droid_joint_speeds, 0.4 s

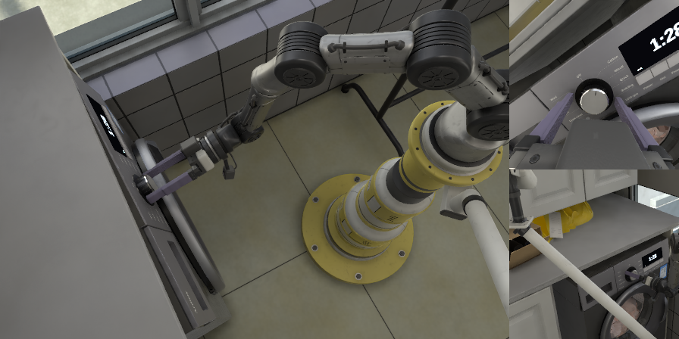R joints -9 50 47 71 -40 -71 46, 561 239 19, 66 73 -17, 50 -61 -62, 80. Camera 274 420 884, 10 -31 -95, -95 -30 0

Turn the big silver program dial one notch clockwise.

[0.17, -0.19, 0.15, 0.22, -0.13, -0.16, -0.11, 0.00]
